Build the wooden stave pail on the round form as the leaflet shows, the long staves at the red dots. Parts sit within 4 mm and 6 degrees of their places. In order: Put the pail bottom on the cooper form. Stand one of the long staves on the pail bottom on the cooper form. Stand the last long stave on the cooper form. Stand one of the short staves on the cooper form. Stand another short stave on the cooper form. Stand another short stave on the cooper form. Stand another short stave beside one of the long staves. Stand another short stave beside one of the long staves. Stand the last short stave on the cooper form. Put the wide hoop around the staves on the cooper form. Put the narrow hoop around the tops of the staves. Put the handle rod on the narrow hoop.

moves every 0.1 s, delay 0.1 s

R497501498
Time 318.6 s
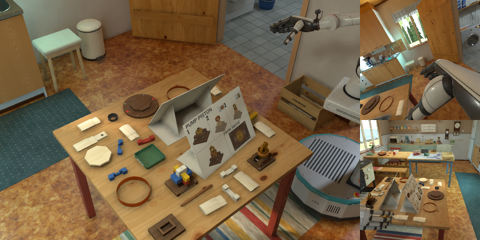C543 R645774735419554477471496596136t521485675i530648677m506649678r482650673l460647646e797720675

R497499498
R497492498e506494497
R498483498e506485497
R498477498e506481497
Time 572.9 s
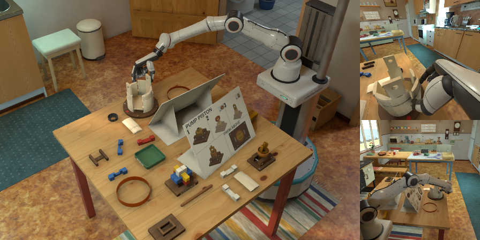C543 R446836702495580440400500508035t521528677i522606678m509564589r486561580l469560572e577749724

Rt500493500i500505500m500498507r500497504l501497504
Rt500495500m500499508r500497509l500498504
Ri499501500m500500508r500497509l501497508
Rm500500509r500499503l501499504
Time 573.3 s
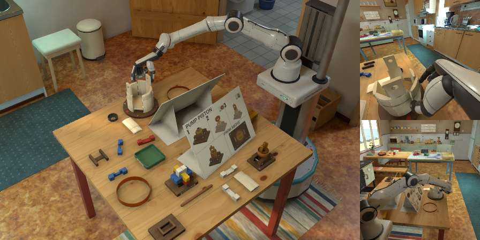C543 R446836702495580440400500508042t521523677i522610678m509562595r486558584l469557575e577749724

Rm500500508r500500503
Rm500499506r500500503l501500502
Rr500501504
Rm500500501r500500503l500500502
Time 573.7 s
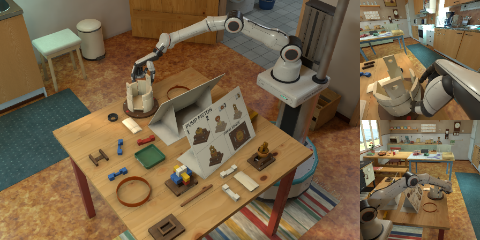C543 R446836702495580440400500508042t521522677i521610678m509562604r486557590l470556580e577749724

R502500501506501499500r500500503l500500503
R502499504515502498500
R501498505518502499500
R502501505515501499500
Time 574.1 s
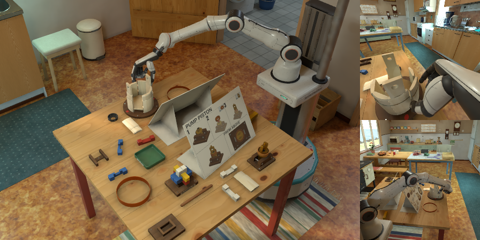C543 R446836703495585448400501510042t521522677i521610678m509562605r486557594l469556584e578747722

R509509503510500499500l501499501
R516516499507500500500
R520520497504500500500
R519523496
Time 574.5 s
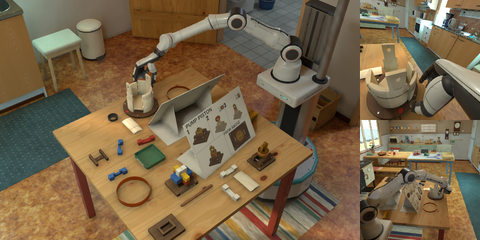C543 R450840706496592462401500511042t521522677i521610678m509562605r486557594l470555585e580742719

R515522497
R513520498501499499500
R509512499
R505505499500500500500
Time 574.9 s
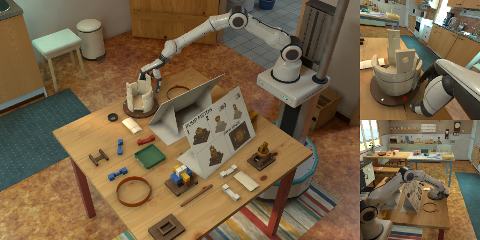C543 R456850704496593464401500510042t521522677i521610678m509562605r486557594l470555585e580740718

hold
hold
hold
R501500498
R501500496
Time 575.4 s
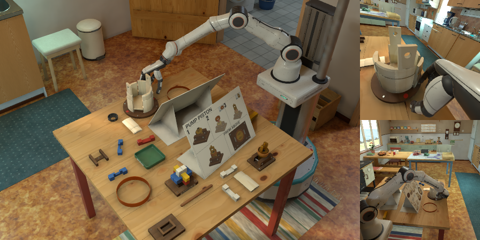C543 R457851704496593464401500510042t521522677i521610678m509562605r486557594l470555585e580740718

R500500495
R500500496
R501500496
R501500496
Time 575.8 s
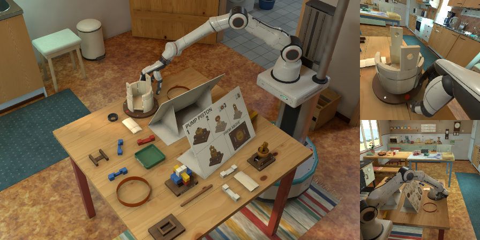C543 R457851702497593464401500510042t521522677i521610678m509562605r486557594l470555585e580740717

R501500495
R501500496
R501500497
hold
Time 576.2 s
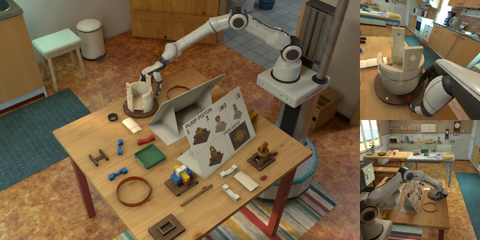C543 R456851701496593464401500510042t521522677i521610678m509562605r486557594l470555585e580740716

R501500500
R502500502
R502500504
R502500506
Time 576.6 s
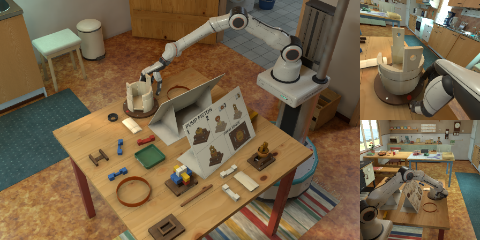C543 R456851701496593464401500511042t521522677i521610678m509562605r486557594l470555585e580740716

R502500506
R502499505
R501496503
R501494503
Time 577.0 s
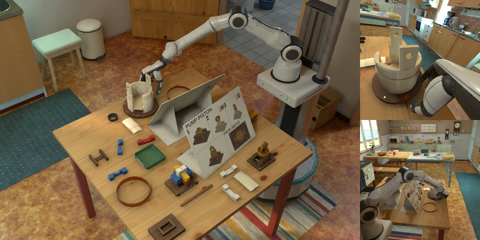C543 R457851703497593464401500510042t521522677i521610678m509562605r486557594l470555585e580740717

R501494502
R502495502
R502495501
R501494501
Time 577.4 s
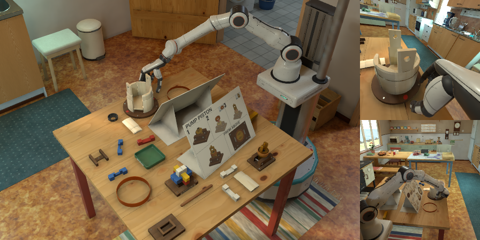C543 R457848704496593464401500511042t521522677i521610678m509562605r486557594l470555585e581739718

R501494500
R501494501
R502494501
R502495501
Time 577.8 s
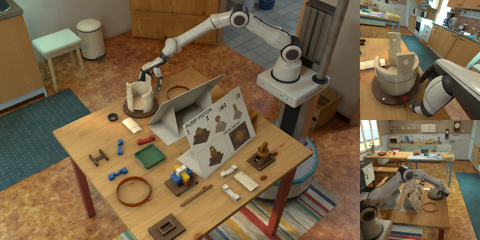C543 R457846705496593464401500510042t521522677i521610678m509562605r486557594l470555585e582738718

R501495501
R501494501
R501494501
R502494501
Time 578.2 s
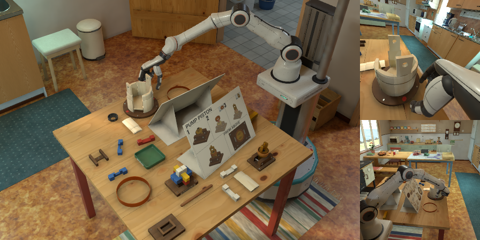C543 R457843705496593464401500510042t521522677i521610678m509562605r486557594l470555585e582737718

hold
hold
hold
hold
R506496505499501499500i500501500
